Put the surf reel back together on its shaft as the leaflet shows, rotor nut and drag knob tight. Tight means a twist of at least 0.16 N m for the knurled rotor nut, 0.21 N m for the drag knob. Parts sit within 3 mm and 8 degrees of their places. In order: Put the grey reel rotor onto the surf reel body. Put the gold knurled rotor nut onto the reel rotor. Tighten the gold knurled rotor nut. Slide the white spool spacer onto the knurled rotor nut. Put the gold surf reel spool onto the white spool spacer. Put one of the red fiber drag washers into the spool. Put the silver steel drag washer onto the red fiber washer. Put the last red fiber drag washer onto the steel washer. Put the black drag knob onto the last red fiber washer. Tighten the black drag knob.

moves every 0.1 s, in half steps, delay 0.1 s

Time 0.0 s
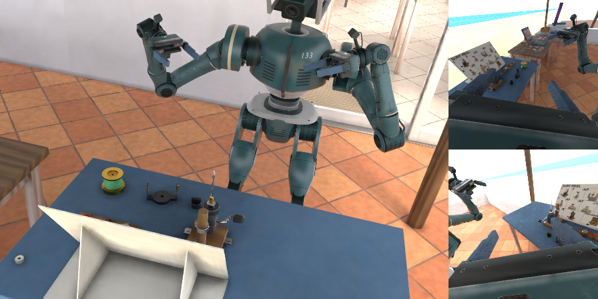C534 R482656603564517425424496435110e460715674 L580645577406526478485528595110e659700580

hold
B502502498
B509506492
B517511483
B526517474
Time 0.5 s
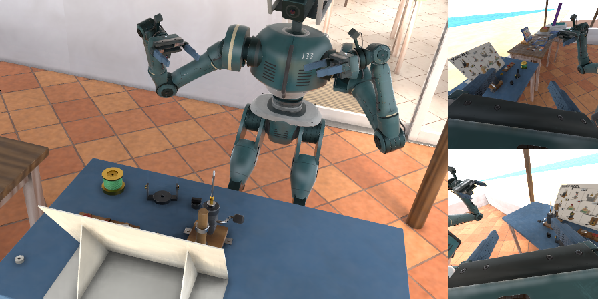C534 R482656603563517424423496436110e461715674 L580645575406526479487528595110e659700577

B534522467
B541526461
B546529456
B549532452
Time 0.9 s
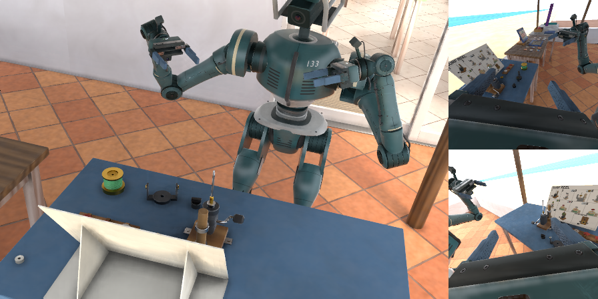C534 R481656596554517418417496444110e467715669 L576645558404526489497528596110e655700555

B552533449
B553533448
B552532449
B550531452
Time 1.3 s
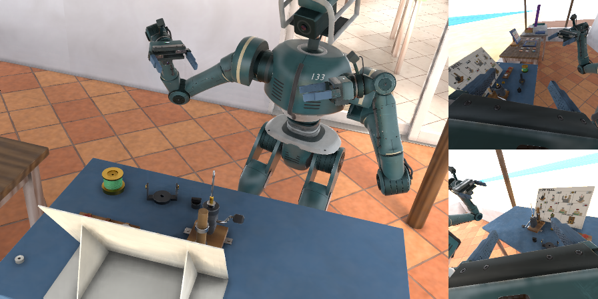C534 R479656586541517410409496458110e476715662 L566645534403526504512528595110e645700520

B546529456
B541526460
B534522466
B526518474
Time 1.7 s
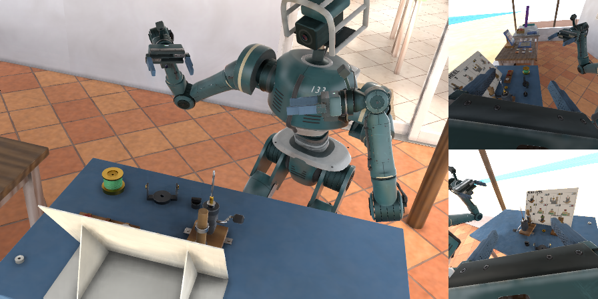C534 R476656578529517406405496470110e483715653 L556645516405526517524528593110e631700490

B518512482
B509506490
hold
hold
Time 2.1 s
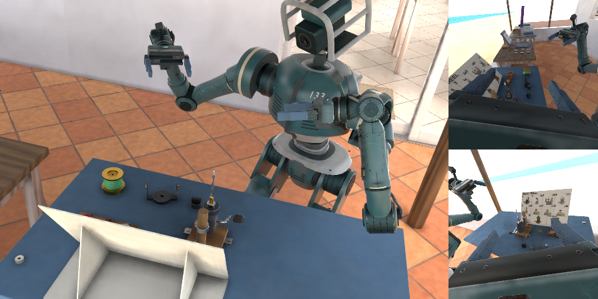C534 R474656576525517405403496474110e486715650 L551645510406526522529528592110e623700478

hold
hold
hold
hold
L481518503501496496470
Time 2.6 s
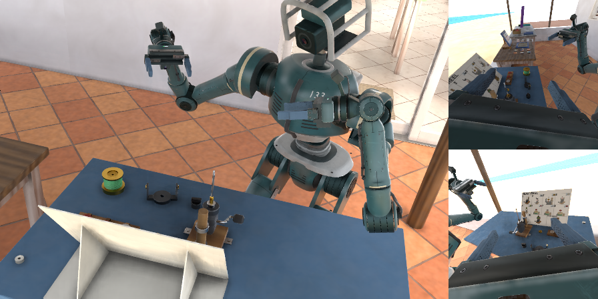C534 R474656576525517405403496474110e486715650 L551645510406526521528528592110e624700478

L460538508504494491500
L443556514504492484500
L431568516505488483500
L427572516505486483500
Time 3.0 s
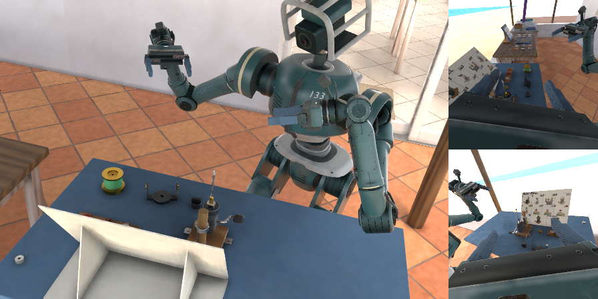C534 R474656576525517405403496474110e486715650 L544652512407532518527524593090e621702479

L426572518505488481500
L427572516505488481500e451516520
L427574516505488481500e447518524
L429574517505486481500
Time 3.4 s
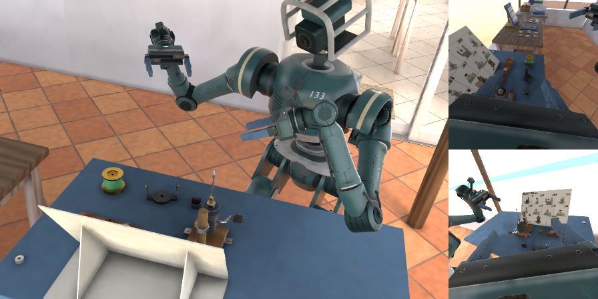C534 R474656576525517405403496474110e486715650 L528668516411544511521518596080e612704482

L429574517505486481500
L426574518507488481500
L426574518507488481500
L427574516505486481500
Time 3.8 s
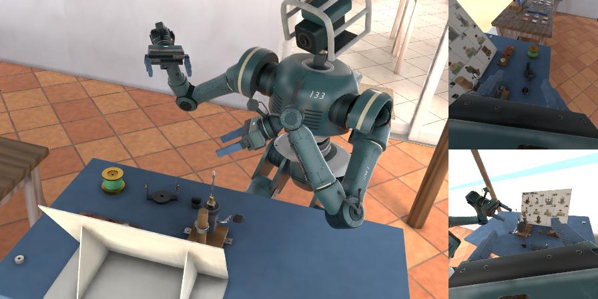C534 R474656576525517405403496474110e486715650 L512684520417556505514511598080e602707488

L427572516505486483500
L428572519505488483500
L428574519505488481500
L429572517505488481500
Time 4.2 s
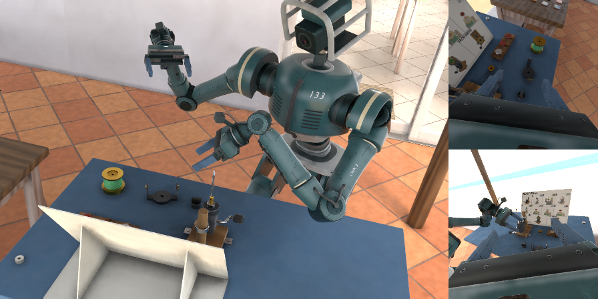C534 R474656576525517405403496474110e486715650 L497700524426567500505506600080e591708495

L428572519507488481500
L428572519507488481500
L430570520505488483500e447466531
L444556517503490486500e457454516
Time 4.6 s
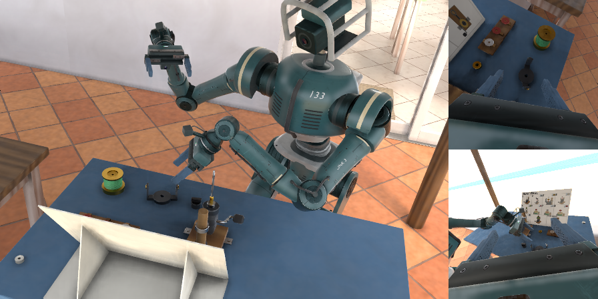C534 R474656576525517405403496474110e486715650 L481716528436577497497502600080e579707504

L460538510504492491500e467462513
L479520505504496495500e484480509
hold
hold
